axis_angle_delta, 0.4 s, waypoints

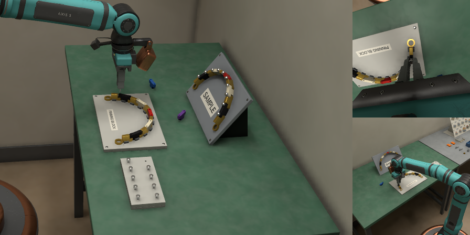R 539 232 74, 0 0 -100, -28 96 0, 10. Camera 738 -1435 1027, 0 84 -54, 99 6 9

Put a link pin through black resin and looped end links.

position: 0.0 0.1 -0.4; rotation: 0.78 -0.62 0.00 0.2; gripper: 0.0
